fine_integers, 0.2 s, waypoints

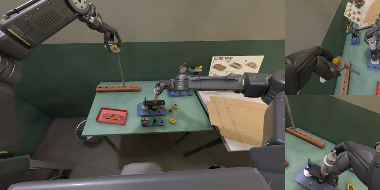R 538 -121 232, 2 39 -92, 100 -1 2, 30, tips 12 13 105, 20 56 105, 5 56 105, -9 36 47, -18 35 43. L 624 111 470, -1 0 -100, -70 72 0, 35, tips 13 -14 105, 20 -61 105, 6 -61 105, -8 -36 47, -18 -35 43. Base. Head -3 50. Camera 133 -4 687, 64 -3 -77, -5 -100 0
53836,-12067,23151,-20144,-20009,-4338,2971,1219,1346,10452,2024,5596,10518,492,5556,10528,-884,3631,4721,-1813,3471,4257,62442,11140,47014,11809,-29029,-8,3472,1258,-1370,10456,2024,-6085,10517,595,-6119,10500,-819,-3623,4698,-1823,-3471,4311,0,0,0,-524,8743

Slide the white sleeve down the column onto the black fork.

53767,-12079,19532,-20153,-20014,-4365,1524,1374,3641,9956,1881,4613,10223,500,4455,10060,-902,3653,4712,-1750,3393,4325,62405,11134,47176,11808,-29032,-9,1979,1622,-5262,8964,1748,-4199,9921,440,-4255,9797,-835,-3561,4663,-1792,-3472,4309,-3,-8,-2,-513,8744
